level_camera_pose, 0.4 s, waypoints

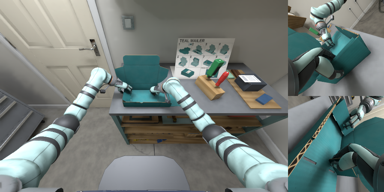R 76 527 447, 10 94 34, -93 -3 36, 0, tips 11 34 103, 18 43 105, 4 43 104. L -123 501 438, 13 99 10, -99 14 -6, 32, tips 13 -20 104, 17 -64 105, 3 -65 105. Base. Head 0 46. Camera 545, 0 78 63, 100 0 0
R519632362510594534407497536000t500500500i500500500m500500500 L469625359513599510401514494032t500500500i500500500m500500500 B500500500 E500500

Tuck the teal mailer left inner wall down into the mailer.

R520636362511594532407498536000t506534479i498477486m500490494 L468627360514598516401514498016t500499500i500505499m500503499
